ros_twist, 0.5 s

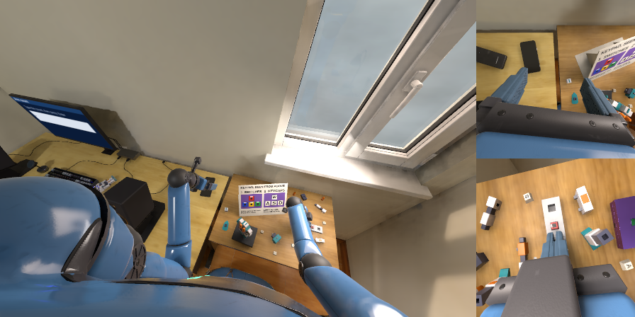R 506 -273 788, 0 -56 -83, -100 0 0, 4. L 467 291 1039, 51 -11 -85, -21 -98 -1, 94. Base. Camera 105 22 1711, 63 18 -76, 28 -96 0

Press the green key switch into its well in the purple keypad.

right_twist: {linear: {x: -0.002, y: -0.002, z: 0.023}, angular: {x: 0.00, y: 0.00, z: 0.00}}
right_gripper: {position: 0.000}
left_twist: {linear: {x: 0.000, y: 0.000, z: 0.000}, angular: {x: 0.00, y: 0.00, z: 0.00}}
left_gripper: {position: 0.094}
cmd_vel: {linear: {x: 0.000, y: 0.000}, angular: {z: 0.000}}
